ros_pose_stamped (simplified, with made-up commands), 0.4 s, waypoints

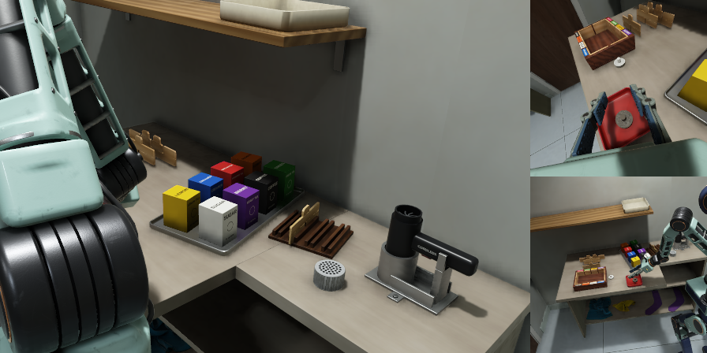R 371 441 73, 35 71 -60, 90 -44 0, 52. Base. Camera -168 -334 556, 75 52 -41, 59 -81 5
pose: {position: {x: 0.3710, y: 0.4414, z: 0.0732}, orientation: {x: -0.761, y: -0.473, z: -0.379, w: 0.234}}
gripper: {position: 0.0524}
base: {forward: 0.0000, left: 0.0000, turn_left: 0.000}

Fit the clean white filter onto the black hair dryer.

pose: {position: {x: 0.4614, y: 0.5615, z: 0.0704}, orientation: {x: -0.687, y: -0.560, z: -0.359, w: 0.293}}
gripper: {position: 0.0653}
